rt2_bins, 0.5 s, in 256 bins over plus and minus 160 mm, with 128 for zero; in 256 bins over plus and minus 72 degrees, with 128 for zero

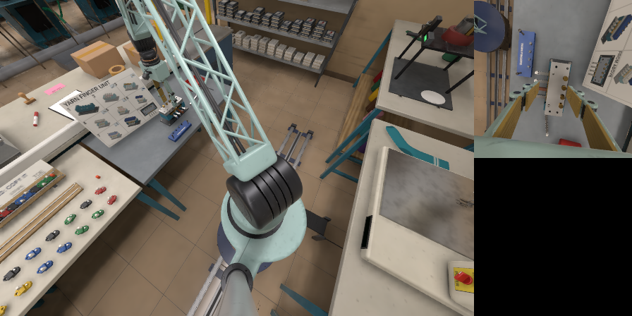R 813 -346 960, -2 1 -100, 100 0 -2, 78. Base. Camera 15 152 1653, 26 -44 -86, -86 -51 0

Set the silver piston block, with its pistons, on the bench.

0 136 122 104 128 128 128 142 128 128 128
